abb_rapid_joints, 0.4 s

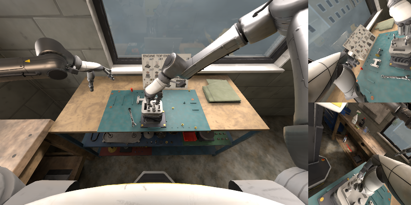R joints 112 42 -131 107 -3 30 73, 492 2 225, 2 0 -100, -43 90 -1, 6, tips 16 34 134, 17 67 135, 7 45 74, -11 44 67. L joints 74 89 -76 129 77 -44 30, 580 286 297, 0 0 -100, -81 58 0, 104, tips 8 13 132, 25 -115 134, 7 -115 134, -11 -116 130. Torso joints 826. Base. Head 0 50. Camera 133 1 670, 64 0 -77, 0 -100 0
T_ROB_R: MoveAbsJ [112.2,41.5,-131.4,106.9,-2.7,29.6,72.8], vmax, fine, tool0;
T_ROB_R: g_MoveTo 6.2;
T_ROB_R: Set_thumb [15.8,33.7,134.4];
T_ROB_R: Set_index [17.2,66.7,135.2];
T_ROB_R: Set_middle [7.2,45.4,73.7];
T_ROB_R: Set_ring [-10.6,44.1,66.8];
T_ROB_L: MoveAbsJ [74.0,88.7,-76.0,129.4,76.9,-44.0,29.9], vmax, fine, tool0;
T_ROB_L: g_MoveTo 103.7;
T_ROB_L: Set_thumb [8.4,12.8,131.9];
T_ROB_L: Set_index [24.7,-114.8,133.8];
T_ROB_L: Set_middle [6.8,-115.2,133.9];
T_ROB_L: Set_ring [-10.9,-115.9,129.7];
Set_torso [826.1];
Set_base [0.0,0.0,0.0];
Set_head [-0.1,50.0];

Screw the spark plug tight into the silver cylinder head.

T_ROB_R: MoveAbsJ [110.5,32.2,-128.1,90.2,-13.2,60.4,52.0], vmax, fine, tool0;
T_ROB_R: g_MoveTo 0.0;
T_ROB_R: Set_thumb [16.8,39.7,134.4];
T_ROB_R: Set_index [17.1,62.8,135.2];
T_ROB_R: Set_middle [6.2,46.6,80.2];
T_ROB_R: Set_ring [-10.6,43.2,71.6];
T_ROB_L: MoveAbsJ [74.0,88.7,-75.9,129.6,76.8,-44.1,30.2], vmax, fine, tool0;
T_ROB_L: Set_thumb [8.3,12.5,132.1];
T_ROB_L: Set_index [24.7,-114.7,133.7];
T_ROB_L: Set_middle [6.8,-115.3,133.9];
T_ROB_L: Set_ring [-10.9,-116.0,129.6];
Set_base [0.0,0.1,0.0];
